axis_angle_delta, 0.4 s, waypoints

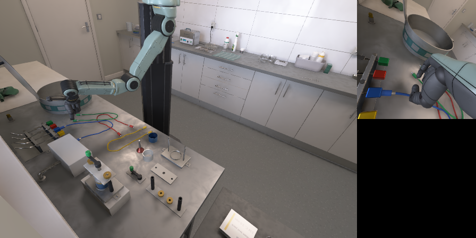R 200 -617 65, 14 -10 -98, -98 -12 -13, 12, tips 22 34 129, 23 79 131, 8 53 90, -13 49 79. Base. Camera 1232 -342 745, -74 32 -59, 35 94 7

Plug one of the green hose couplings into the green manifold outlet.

position: -4.3 3.5 -1.9; rotation: -0.33 0.30 -0.90 17.3; gripper: 1.2; thumb: 0.0 0.0 0.0; index: 0.0 0.0 0.0; middle: 0.0 0.0 0.0; ring: 0.0 0.0 0.0
base: 0.0 0.0 0.0
